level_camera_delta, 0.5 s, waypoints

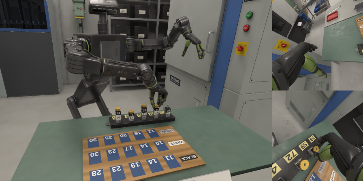R 121 380 824, 0 100 -1, 81 1 59, 18, tips 15 30 123, 24 64 125, 7 64 124, -9 40 60, -21 40 54. L 353 143 1061, 0 100 0, -71 0 70, 96, tips 15 12 123, 21 -106 124, 4 -106 125, -13 -107 122, -28 -104 102. Base. Camera 480, 1 34 94, 100 -3 0

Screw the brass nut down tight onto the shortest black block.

R501499500500571499486t501510498i499493498m499495498r499500497l500500497 L501501500501500500500 B500500499
